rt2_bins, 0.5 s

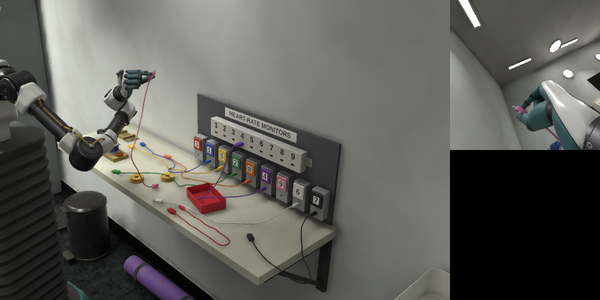R 316 -524 1355, 33 -92 20, -72 -11 68, 0, tips 17 36 124, 16 56 125, 7 45 62, -10 43 56, -22 42 50. Base. Camera -1031 -1645 1829, 79 47 -41, 51 -86 1

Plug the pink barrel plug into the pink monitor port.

0 129 128 128 128 128 128 254 128 128 128 128 128 128 128 128 128 128 128 128 128 128 128 128 128 128
